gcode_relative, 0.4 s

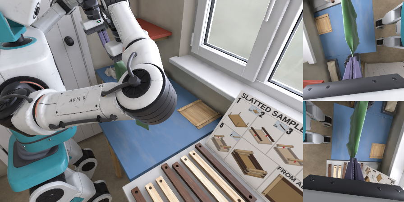R 385 -169 1112, 21 0 -98, 98 1 21, 2. L 384 122 1112, 21 0 -98, -98 0 -21, 2. Base. Camera 147 -648 1452, 40 66 -63, 85 -52 -1

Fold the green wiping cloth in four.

T1 G91 G1 X-0.5 Y-2.1 Z-0.2 A0.0 B0.0 C0.0 S0.1
T2 G91 G1 X0.2 Y1.4 Z0.0 A0.0 B0.0 C0.0 S0.0
